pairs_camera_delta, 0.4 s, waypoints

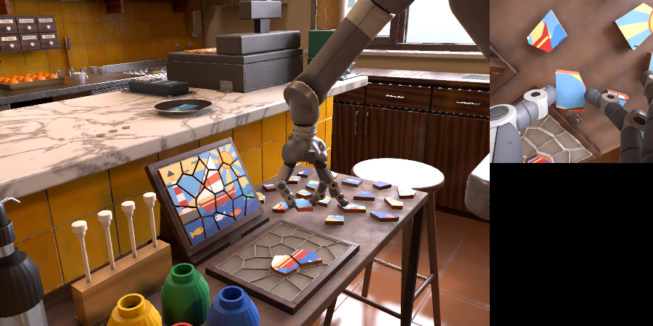R 153 96 1105, 3 94 33, 98 -9 16, 36, tips 0 -32 176, 30 97 175, 0 28 177, -30 100 175. Base. Camera 517, -3 -94 -33

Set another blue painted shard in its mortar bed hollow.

position x=-45 y=+22 z=-76 rotation rx=+0.1 ry=-24.1 rz=-10.3 grip=-15 thumb thumb_x=+0 thumb_y=+6 thumb_z=-2 index index_x=+0 index_y=-1 index_z=+0 middle middle_x=+0 middle_y=-10 middle_z=-2 ring ring_x=+0 ring_y=+7 ring_z=-5 | base forward=+0 left=+0 turn_left=+0.0
